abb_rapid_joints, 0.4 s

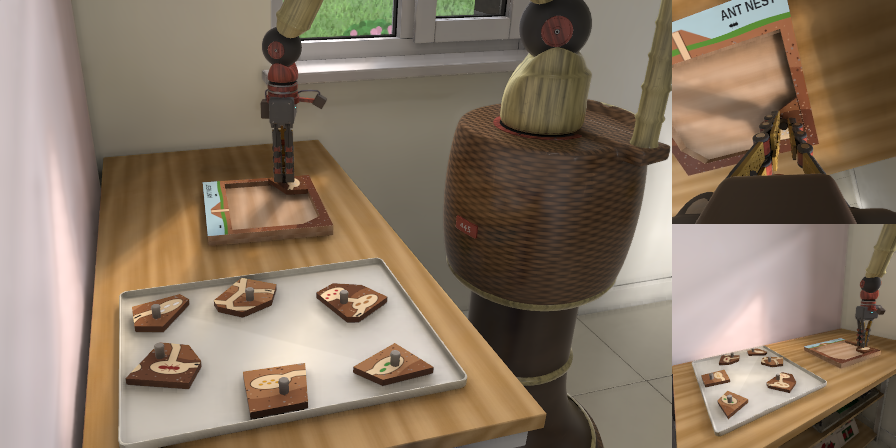R joints 44 24 35 94 0 27 -12, 419 -371 56, 0 0 -100, -52 -85 0, 12. Torso joints 249. Base. Camera 1025 872 594, -46 -77 -44, -86 51 1
MoveAbsJ [43.7,24.2,34.7,93.6,-0.1,27.0,-12.0], vmax, fine, tool0;
g_MoveTo 12.2;
Set_torso [248.6];
Set_base [0.0,0.0,0.0];

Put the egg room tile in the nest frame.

MoveAbsJ [43.9,24.5,35.2,93.6,0.0,25.7,-11.8], vmax, fine, tool0;
g_MoveTo 31.3;
Set_base [0.1,0.1,0.0];
